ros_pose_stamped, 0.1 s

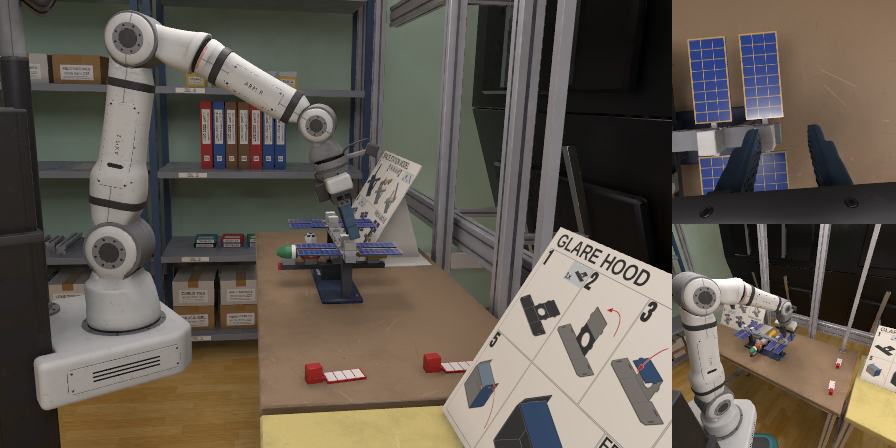R 432 -282 168, 28 -16 -95, -49 -87 0, 39. Base. Camera -297 -1170 429, 60 77 -21, 79 -61 2
pose: {position: {x: 0.4316, y: -0.2818, z: 0.1680}, orientation: {x: 0.954, y: -0.251, z: 0.157, w: 0.040}}
gripper: {position: 0.0393}
base: {forward: 0.0000, left: 0.0000, turn_left: 0.000}

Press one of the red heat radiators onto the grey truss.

pose: {position: {x: 0.4148, y: -0.3346, z: 0.1583}, orientation: {x: 0.955, y: -0.246, z: 0.162, w: 0.044}}
gripper: {position: 0.0430}
